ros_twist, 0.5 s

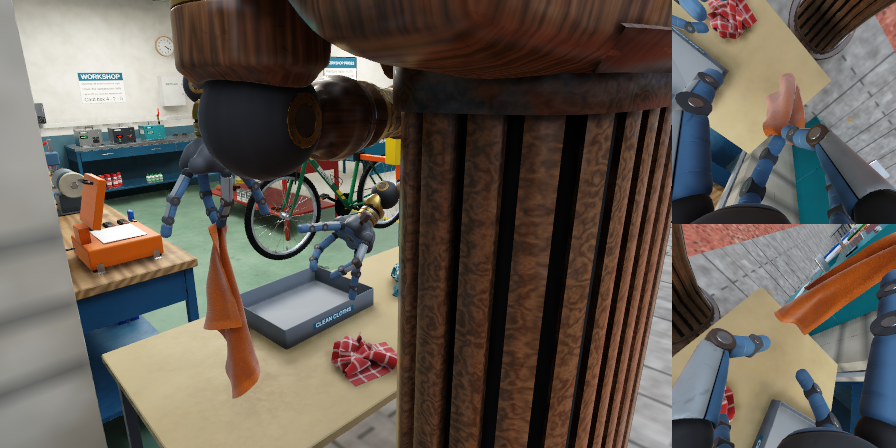R 519 -202 327, 0 82 -57, 100 0 0, 60, tips 0 -40 179, 146 0 157, 0 40 179, -146 0 158. L 554 67 517, -1 0 -100, -100 1 1, 0, tips 0 8 178, 116 0 177, 0 -11 179, -116 0 177. Base. Camera -329 498 789, 72 -63 -29, -66 -75 -3

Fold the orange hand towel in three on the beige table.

right_twist: {linear: {x: 0.000, y: 0.000, z: 0.000}, angular: {x: 0.00, y: 0.00, z: 0.00}}
right_gripper: {position: 0.060}
right_thumb: {thumb_x: 0.000, thumb_y: 0.000, thumb_z: 0.000}
right_index: {index_x: 0.000, index_y: 0.000, index_z: 0.000}
right_middle: {middle_x: 0.000, middle_y: 0.000, middle_z: 0.000}
right_ring: {ring_x: 0.000, ring_y: 0.000, ring_z: 0.000}
left_twist: {linear: {x: 0.000, y: 0.000, z: 0.000}, angular: {x: 0.00, y: 0.00, z: 0.00}}
left_gripper: {position: 0.000}
left_thumb: {thumb_x: 0.000, thumb_y: 0.000, thumb_z: 0.000}
left_index: {index_x: 0.000, index_y: 0.000, index_z: 0.000}
left_middle: {middle_x: 0.000, middle_y: 0.000, middle_z: 0.000}
left_ring: {ring_x: 0.000, ring_y: 0.000, ring_z: 0.000}
cmd_vel: {linear: {x: 0.000, y: 0.000}, angular: {z: 0.000}}
